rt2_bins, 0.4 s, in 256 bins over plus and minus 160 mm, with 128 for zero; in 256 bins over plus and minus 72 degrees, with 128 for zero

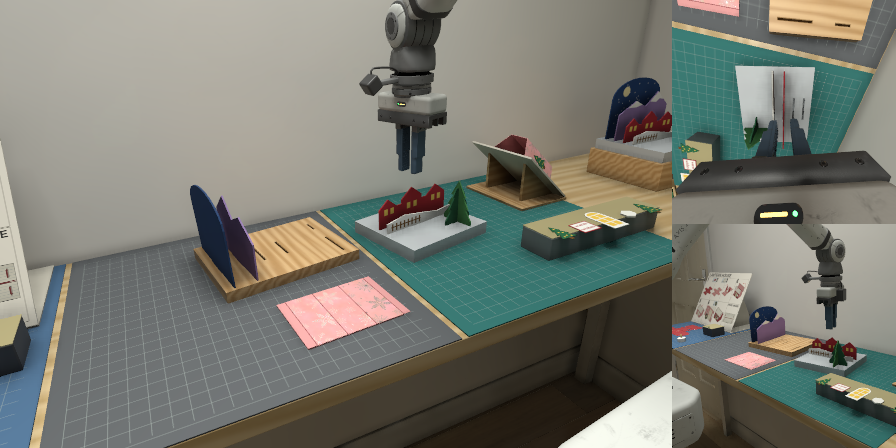R 653 -77 125, 0 0 -100, 98 21 0, 18. Camera 39 400 357, 81 -43 -40, -49 -87 -5

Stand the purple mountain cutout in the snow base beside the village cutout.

0 135 197 131 128 128 196 214
